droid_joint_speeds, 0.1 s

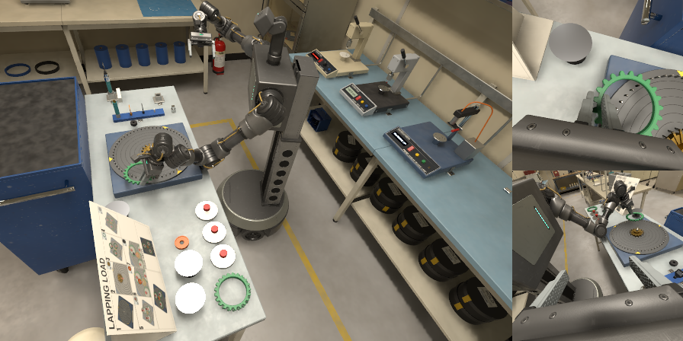R joints 73 61 -36 125 -64 44 -100, 390 -198 329, -12 87 -48, 99 16 4, 110. L joints 41 3 37 104 -37 -113 -166, 599 473 104, 46 18 -87, 35 -94 -1, 16. Torso joints 723. Base. Camera 306 1244 1093, -15 -65 -75, -99 6 14

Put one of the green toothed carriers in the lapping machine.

[0.00, 0.00, 0.00, 0.00, 0.00, 0.00, 0.00, 0.00, 0.09, -0.06, -0.48, -0.41, -0.07, 0.20, 0.28, 1.00, 0.000, 0.000, 0.000, 0.00]
